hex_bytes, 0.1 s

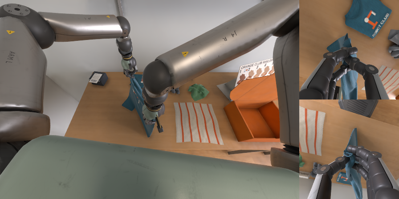R 18 471 193, 1 100 7, -95 3 -32, 1, tips 0 -6 143, 23 5 144, 0 13 147, -23 6 144. L -127 500 525, 0 100 7, 95 -3 32, 0, tips 0 -2 141, 23 9 140, 0 -15 149, -23 8 140. Base. Head 7 57. Camera 1565, 0 84 54, 100 0 0

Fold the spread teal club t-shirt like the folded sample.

79979676981E7C974EFFF8008008008008008008008008008008008008557997597DF836753FFF800800800800800800800800800800800800800800800800800
